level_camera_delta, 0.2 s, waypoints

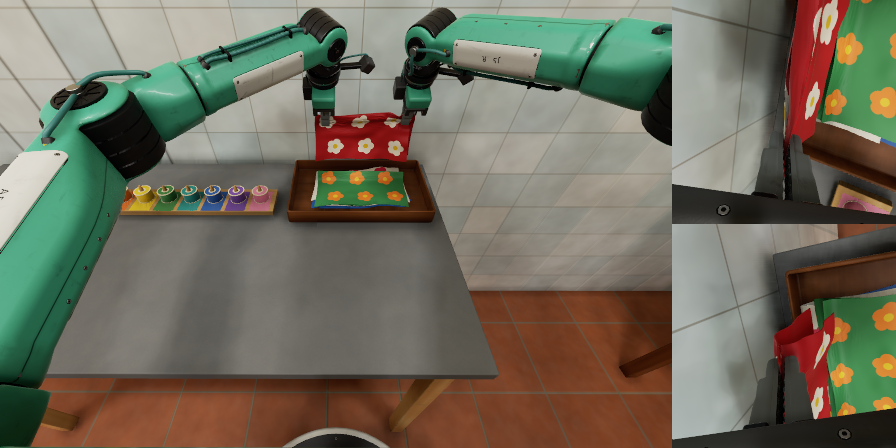R 172 320 674, 1 91 41, 0 41 -91, 3. L -26 323 673, -1 92 40, 0 40 -92, 3. Base. Head 0 46. Camera 517, 0 72 69, 100 0 0

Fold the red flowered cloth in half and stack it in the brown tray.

R500500500500500500497 L498500501500500500497 B500500500
